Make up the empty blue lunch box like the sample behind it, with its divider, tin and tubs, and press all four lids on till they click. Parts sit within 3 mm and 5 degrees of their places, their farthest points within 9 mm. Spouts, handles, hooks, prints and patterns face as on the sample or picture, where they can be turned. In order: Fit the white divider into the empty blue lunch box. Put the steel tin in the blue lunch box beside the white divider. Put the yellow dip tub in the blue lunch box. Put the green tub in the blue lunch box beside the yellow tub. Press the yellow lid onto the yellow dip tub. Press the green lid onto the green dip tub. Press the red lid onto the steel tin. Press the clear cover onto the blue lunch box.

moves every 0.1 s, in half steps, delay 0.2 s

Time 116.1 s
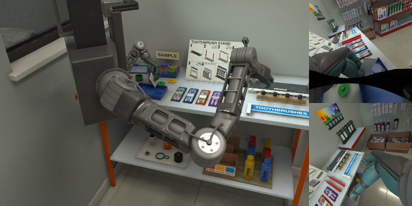C530 R592633524492564577596527488096t515488623i521606624m504606625r487607622e531641421 L485698660496596473405505532000t515463624i524449626m506448626r490459559e425689614

L494500491 B504504500
L498498490 B503503500
hold
Lt501492498m500503499 B501501500
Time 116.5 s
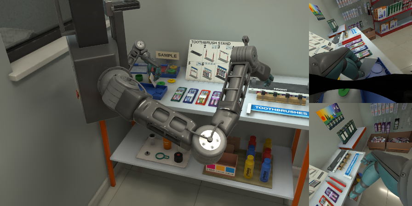C530 R594633528492564577596527488096t515488623i521606624m504606625r487607622e532641425 L486698661496596473405505532000t515463624i524449626m506448626r490459559e425690615

hold
hold
L500500500
hold
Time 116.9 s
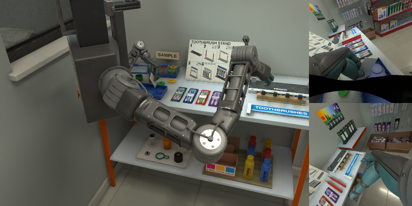C530 R594633528492564577596527488096t515488623i521606624m504606625r487607622e532641425 L486698661496596473405505532000t515462625i524448626m506448626r490459559e425690615

hold
hold
Le485496507
Le457490521
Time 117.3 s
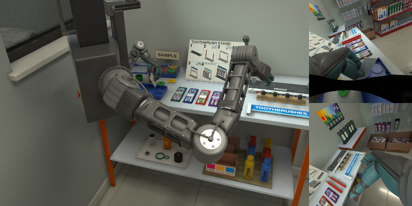C530 R594633528492564577596527488096t515488623i521606624m504606625r487607622e532641425 L486698661496596473405505532000t515462625i524448626m506448626r490459559e425690615

Le437482533
Le429474536
Le431468538
Le434462539
